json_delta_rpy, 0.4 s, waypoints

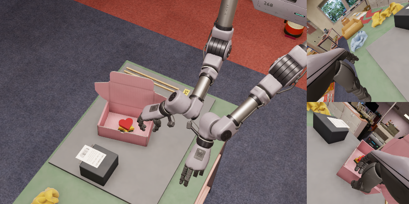R 502 -331 78, 0 0 -100, 26 -97 0, 28, tips 15 25 124, 22 68 125, 5 68 125, -11 40 66, -27 38 59. L 624 -90 107, 0 0 -100, -100 0 0, 96, tips 15 12 123, 26 -105 124, 5 -106 125, -11 -40 66, -27 -37 59. Base. Camera 1505 107 1595, -58 -25 -77, -45 89 6

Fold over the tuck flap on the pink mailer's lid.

{"right": {"position": {"x": -0.8, "y": 0.6, "z": 38.9}, "rotation": {"roll": 0.0, "pitch": 0.1, "yaw": 0.0}, "grip": 0.29, "thumb": {"thumb_x": 0.1, "thumb_y": 0.1, "thumb_z": 0.0}, "index": {"index_x": 0.1, "index_y": -0.7, "index_z": 0.0}, "middle": {"middle_x": 0.0, "middle_y": 0.1, "middle_z": 0.0}, "ring": {"ring_x": -0.3, "ring_y": 0.6, "ring_z": -0.6}, "little": {"little_x": 0.0, "little_y": 0.1, "little_z": 0.3}}, "left": {"position": {"x": 0.0, "y": 0.1, "z": 3.0}, "thumb": {"thumb_x": 0.0, "thumb_y": -0.3, "thumb_z": 0.1}, "ring": {"ring_x": 0.2, "ring_y": 0.7, "ring_z": 0.0}, "little": {"little_x": 0.1, "little_y": 0.0, "little_z": -0.1}}, "base": {"forward": 0.0, "left": -0.1, "turn_left": 0.0}}
